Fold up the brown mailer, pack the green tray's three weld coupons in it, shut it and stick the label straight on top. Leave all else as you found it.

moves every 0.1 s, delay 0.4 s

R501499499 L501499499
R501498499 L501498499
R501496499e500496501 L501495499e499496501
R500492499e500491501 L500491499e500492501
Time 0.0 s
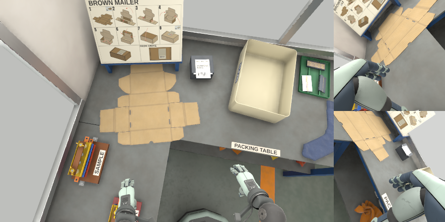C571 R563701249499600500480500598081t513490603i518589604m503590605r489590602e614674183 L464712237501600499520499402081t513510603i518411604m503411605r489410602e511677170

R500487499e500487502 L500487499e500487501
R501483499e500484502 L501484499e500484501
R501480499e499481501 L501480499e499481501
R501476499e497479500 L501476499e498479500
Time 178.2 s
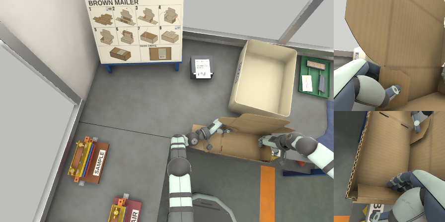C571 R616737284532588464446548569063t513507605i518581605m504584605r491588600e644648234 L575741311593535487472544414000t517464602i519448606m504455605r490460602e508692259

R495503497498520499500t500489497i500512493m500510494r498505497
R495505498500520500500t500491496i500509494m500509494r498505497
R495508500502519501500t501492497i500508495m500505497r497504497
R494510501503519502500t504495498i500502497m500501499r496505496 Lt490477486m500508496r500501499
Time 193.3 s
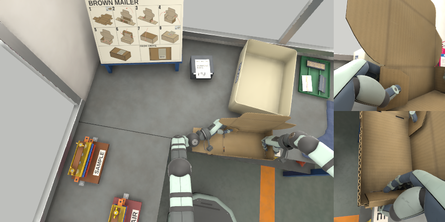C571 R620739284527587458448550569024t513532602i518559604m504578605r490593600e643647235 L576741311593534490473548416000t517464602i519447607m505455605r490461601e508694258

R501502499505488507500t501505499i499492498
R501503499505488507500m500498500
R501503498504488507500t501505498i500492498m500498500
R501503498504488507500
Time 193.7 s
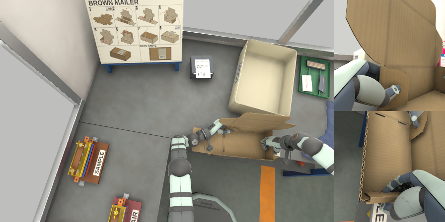C571 R620739284525591466437542565019t513535601i518558605m504574605r490591601e648647232 L576741311593534490473548416000t517464602i519447607m505455605r490461601e508694258

R501504498505488507500t501505499i500492499
R501504498505489507500t501505499m500499500
R501504498504488507500e511512496
R501505498504488508500t501506498i499492498m500498500e511514496
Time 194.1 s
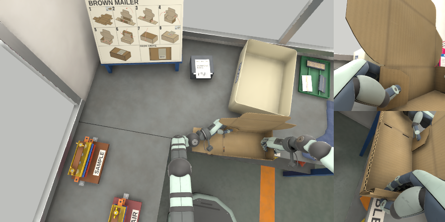C571 R620740284519596478420528553015t513536601i518556604m504572605r490591601e653649230 L576741311593534490473548416000t517464602i519447607m505455605r490461601e508694258

R501505498504488508500t501507498e507509497
R501505498504488507500m500498500e506510498
R501505498504489507500i500492498e505510499
R501506498505489507500t502507497m500498499e504509499
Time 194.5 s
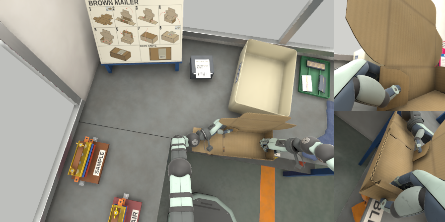C571 R620741285512598487411517542013t513537602i518554605m504571605r490591601e658652227 L576741311593534490473548416000t517464602i519447607m505455605r490461601e508694258

R501506498505488507500e503511500
R501507498504488507500i500491498
R501506498504489506500
R500505498502494503500t501506498
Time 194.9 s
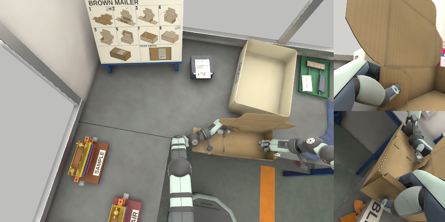C571 R620742285503600496404504527012t513537602i517554605m504569605r490591601e661655226 L576741311593534490473548416000t517464602i519447607m505455605r490461601e508694258

hold
hold
hold
hold
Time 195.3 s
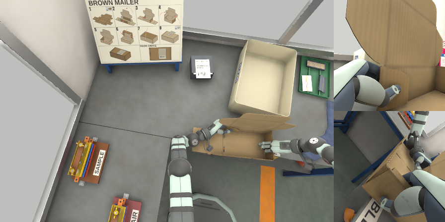C571 R621743285495600501401495513011t514538601i518555605m504568604r490591601e662658225 L576741311593534490473548416000t517464602i519447607m505455605r490461601e508694258

Rt501510496i499488496m500499500r500499501
Rt503520489i499481492m500495499r500497501
Rt503523486i499479491m500494499r500492502 L498503499
Rt504523486m500495499 L499500500t494482491i497521491m500505497
Rt504523487i500478491m500497500r500495501 L500500500t497494497i499507498m500502499
Rt504522487r500497500 Lt501500500i502499500m500499500
Lt500501500i503498501r500499500
Rr500498500 Li501499500m500499500r500498500
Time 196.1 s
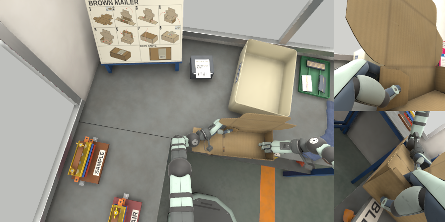C571 R621743285495600501401495513007t513539601i516555605m504563603r490585603e662658225 L576741311593535490473548416000t517464602i519448607m505455605r490461601e508693259

Rr500497500 Lt498501500i501499500m500499500r500498500
Lt498503500i501497499m500497500r500496500
Lt497509501i501495499m500490500r500493500
Ri503477491r500497500 Lt495515502i500494498m500488500r500489500
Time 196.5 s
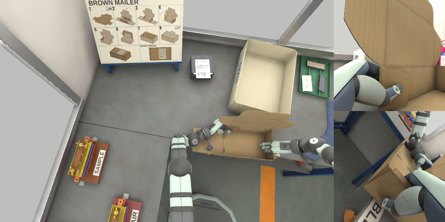C571 R621743284495600501401495513006t512539601i513555604m504561604r490581603e662658225 L576741311593535490473548416003t519465602i518445607m504454605r490460601e508693259

Lt494516502m499492500r500487501
Lt494514501i499499499r499488501
Rt502523487m500498500r500497499 Lt495509500i499502500
Lt497505500
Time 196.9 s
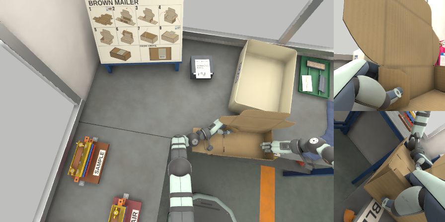C571 R621743285495600501401495513006t513540601i518555605m504561604r490577603e662658225 L576741311593535489472548417023t515477603i519440605m504443605r490451601e509693259

Rr500496499 L499499498t498502500r500499500
Rr499495500 L499499499499500500500t501497500r500501500
Rr499494500 L498499499494496502500t503489500i500502500m500502500r500504500
R499504497i495476490r500494500 L497498499489492504500
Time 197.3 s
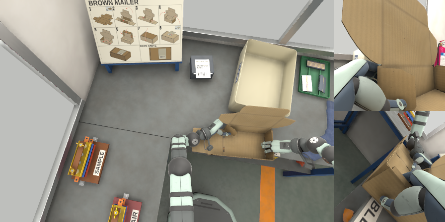C571 R621743285495600501401495513005t515540602i521555605m504559604r490574602e662658225 L576741311593535489472548417035t510488604i518441605m504442605r489441602e508693259

Rr500494499 L496497499487491504500t502491499r500503500
Rr500494499 L496498499486491504500t501493499i500503500m500502500r500503500
L496498499485491505500t500500501i500499500m500498500r500496500
Rt501523486r500496500 L495497499486491505500
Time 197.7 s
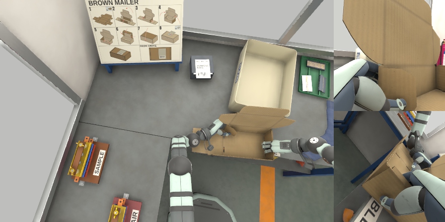C571 R621743286495600501401495513004t515540602i523555605m504559604r490567602e662658225 L575741311592538492477537410025t512481604i518442605m504443605r489445602e508686261

L487493500488493508500
Ri493476489r500496500 L478490500491496511500t500500499
L471488500494498511500t500500499
Rt502523486r500496500 L467489499497498509500
